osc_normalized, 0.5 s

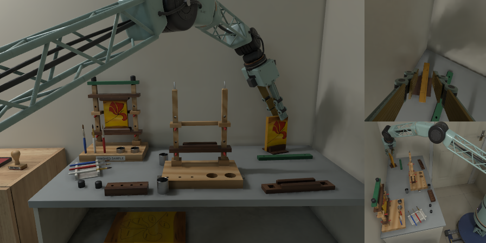R 1236 4 171, 44 -24 -87, -48 -88 0, 40. Base. Camera 133 -440 402, 72 65 -23, 67 -74 -2

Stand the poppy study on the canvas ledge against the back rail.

[-0.003, 0.001, -0.105, 0.000, 0.000, 0.000, 0.55, 0.000, 0.000, 0.000]
